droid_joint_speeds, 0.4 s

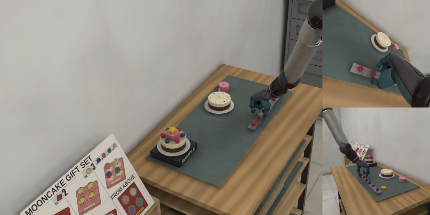R joints -23 44 -21 116 -27 -17 40, 535 55 42, -1 0 -100, 100 3 -1, 14, tips 15 26 124, 15 67 125, 7 44 75, -10 40 66, -21 39 60. Torso joints 699. Camera -394 1334 1191, 63 -52 -57, -68 -73 -8

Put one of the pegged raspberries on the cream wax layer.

[0.00, 0.03, 0.00, -0.01, 0.01, -0.02, -0.01, 0.94, 0.000, 0.015, 0.000, 0.001, -0.012, -0.001, 0.000, 0.000, 0.000, 0.000, 0.000, 0.000, 0.000, 0.000, 0.000, 0.000]
